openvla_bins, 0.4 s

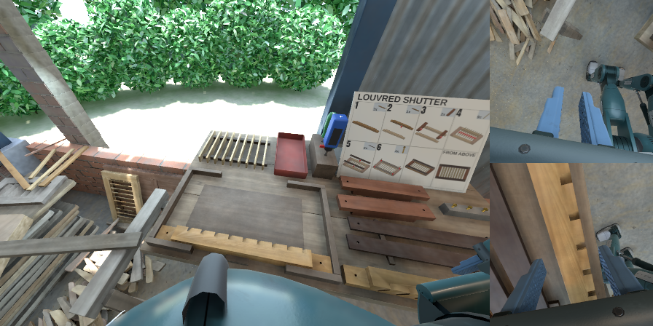R 465 260 362, 1 73 68, -19 67 -72, 64. L -416 155 263, 0 73 68, 99 -11 11, 20. Base. Head -9 43. Camera 497, 0 -73 -68

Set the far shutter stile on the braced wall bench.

127 144 143 128 128 128 148 128 128 128 128 128 128 47 128 128 128 128 128
